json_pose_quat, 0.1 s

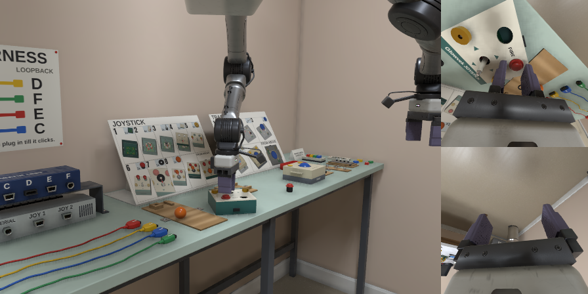R 537 87 247, 0 0 -100, 0 100 0, 94. L 27 225 78, 0 0 -100, -33 -94 0, 30. Base. Camera -45 -825 362, 5 99 -15, 100 -5 1
{"right": {"position": [0.537, 0.087, 0.247], "rotation": [0.000, -0.001, -1.000, 0.000], "gripper": 0.094}, "left": {"position": [0.027, 0.225, 0.078], "rotation": [0.001, 0.985, -0.170, -0.002], "gripper": 0.030}, "base": [0.000, 0.000, 0.000]}

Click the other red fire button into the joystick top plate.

{"left": {"position": [0.048, 0.245, 0.109], "rotation": [0.001, 0.995, -0.103, -0.002], "gripper": 0.036}}
